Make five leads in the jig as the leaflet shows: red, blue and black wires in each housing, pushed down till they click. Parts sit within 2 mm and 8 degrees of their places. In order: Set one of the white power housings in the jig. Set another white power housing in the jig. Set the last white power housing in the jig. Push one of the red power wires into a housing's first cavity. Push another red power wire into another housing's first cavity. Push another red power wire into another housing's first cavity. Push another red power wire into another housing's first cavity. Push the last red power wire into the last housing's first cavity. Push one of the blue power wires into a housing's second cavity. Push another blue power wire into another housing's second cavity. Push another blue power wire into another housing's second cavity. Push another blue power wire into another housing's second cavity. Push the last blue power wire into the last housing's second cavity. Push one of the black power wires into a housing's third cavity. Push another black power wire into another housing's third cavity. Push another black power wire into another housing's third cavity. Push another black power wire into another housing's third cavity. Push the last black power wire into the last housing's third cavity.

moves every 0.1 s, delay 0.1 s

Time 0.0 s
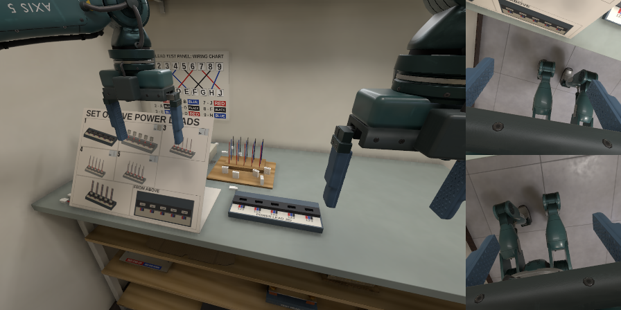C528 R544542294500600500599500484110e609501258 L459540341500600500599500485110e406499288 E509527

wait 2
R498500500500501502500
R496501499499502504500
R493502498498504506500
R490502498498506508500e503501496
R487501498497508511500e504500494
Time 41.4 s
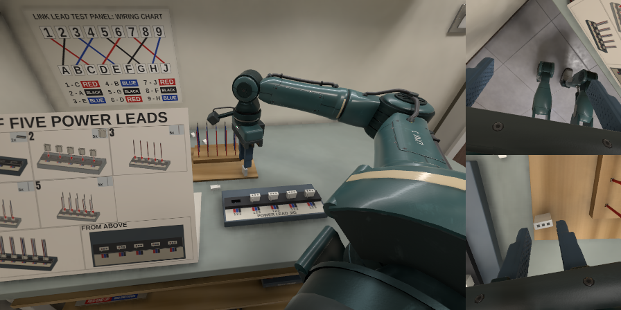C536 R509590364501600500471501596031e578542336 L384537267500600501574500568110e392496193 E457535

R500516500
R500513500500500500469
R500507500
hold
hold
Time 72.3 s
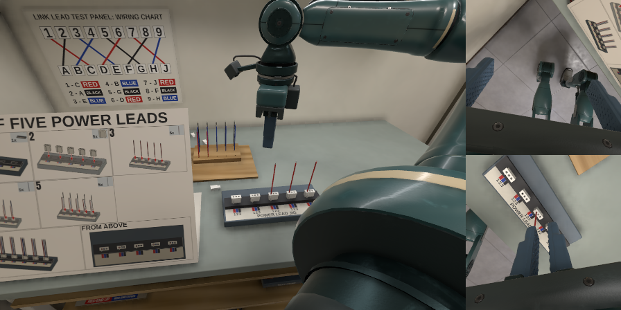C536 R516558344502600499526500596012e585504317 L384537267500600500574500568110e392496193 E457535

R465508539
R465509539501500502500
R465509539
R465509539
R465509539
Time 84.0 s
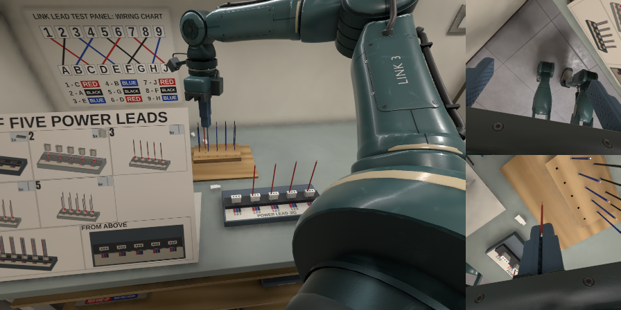C536 R485562364500600499526501596001e554501332 L384537267500600500574500568110e392496193 E457535

R526503456
R525502456500500499500
R524502456
R522502457
R518503462
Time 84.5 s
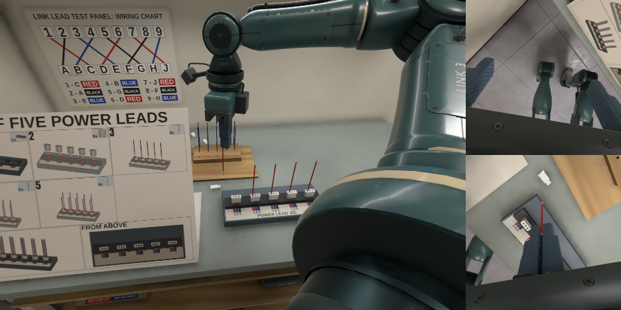C536 R498563340500600500526500597001e572504327 L384537267500600500574499568110e392496193 E457535

R513504470
R508506480
R504507490
R501505496
hold
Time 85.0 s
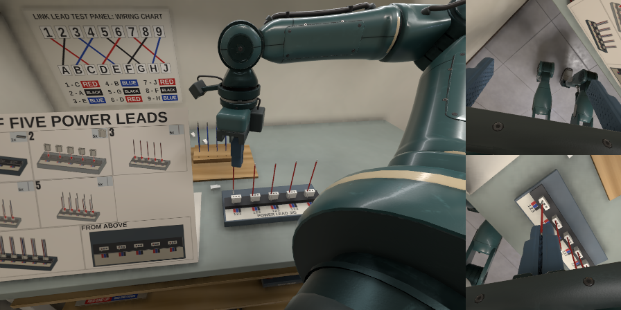C536 R502566331500600499526501596001e577507325 L384537267500600500574500568110e392496193 E457535

hold
hold
R500501501500500499500
R500503501
R500506501500500499500
R500508500
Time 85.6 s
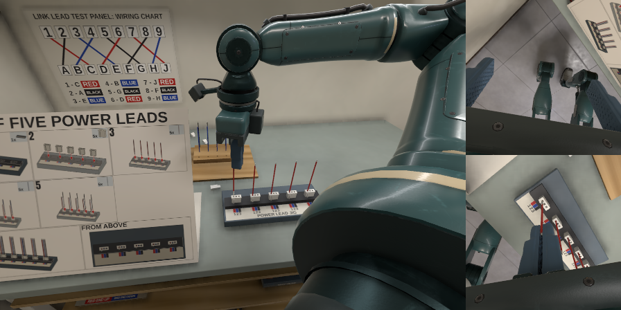C536 R502567331502600499526500596001e576506326 L384537267500600501574500568110e392496193 E457535

R500510500
R500512500
R500513500
R500512500
hold
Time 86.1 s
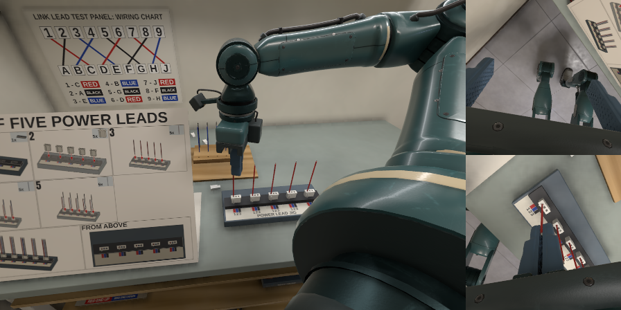C535 R502572331502600500526500597001e576507327 L384537267500600501574500568110e392496193 E457535

hold
R501501500
R501496500
R501495500
hold
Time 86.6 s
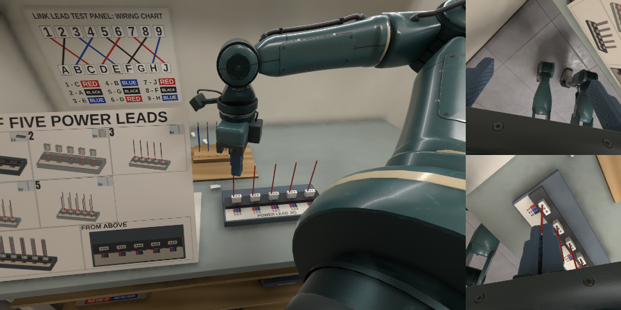C536 R502570331502600499526500596001e576507326 L384537267500600500574500568110e392496193 E457535

hold
hold
R500503500
R500505500500500500511
hold
R501501500
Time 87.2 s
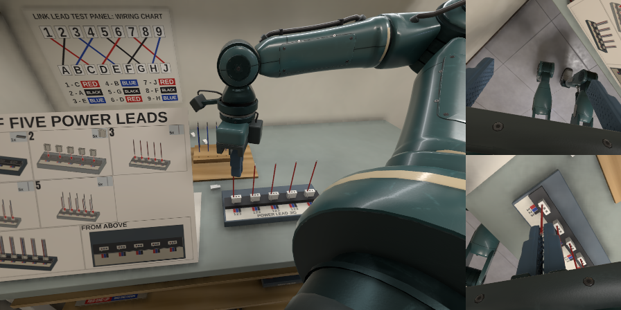C536 R502571331501600499526501597012e576507326 L384537267500600500574500568110e392496193 E457535

hold
R500499500
R500493500
R500484501
R500474502
R500470506
